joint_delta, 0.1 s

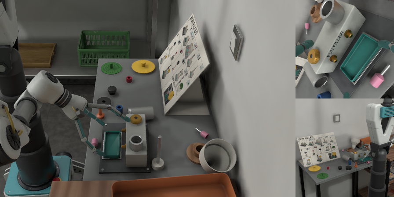R joints 31 62 -107 135 -28 -78 -74, 365 -197 30, 69 -2 -72, -72 2 -69, 158, tips 0 -82 200, 73 46 199, -75 48 198. Torso joints 481. Camera 397 -1047 897, 9 76 -64, 100 -9 3

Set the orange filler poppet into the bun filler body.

R485447476533464452442493i498496501m504494502
